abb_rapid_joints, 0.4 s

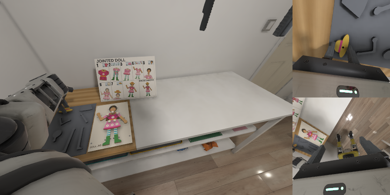R joints 150 -1 -125 62 -24 98 -132, 404 4 1285, 0 0 -100, 0 -100 0, 110. L joints 67 52 123 27 83 71 -129, 264 734 804, 0 0 -100, -74 -68 0, 37. Torso joints 428. Base. Head 29 41. Camera 114 41 1310, 66 37 -65, 49 -87 0
T_ROB_R: MoveAbsJ [150.1,-1.1,-124.8,61.9,-23.8,98.3,-132.2], vmax, fine, tool0;
T_ROB_R: g_MoveTo 110.0;
T_ROB_L: MoveAbsJ [67.0,51.7,123.3,26.9,83.4,70.6,-129.0], vmax, fine, tool0;
T_ROB_L: g_MoveTo 37.1;
Set_torso [428.1];
Set_base [0.0,0.0,0.0];
Set_head [29.2,40.8];

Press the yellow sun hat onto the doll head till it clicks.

T_ROB_R: MoveAbsJ [150.1,-1.0,-124.8,62.0,-23.9,98.3,-132.2], vmax, fine, tool0;
T_ROB_L: MoveAbsJ [73.3,49.3,119.7,34.0,82.2,71.4,-132.3], vmax, fine, tool0;
T_ROB_L: g_MoveTo 28.8;
Set_base [0.2,0.1,0.0];
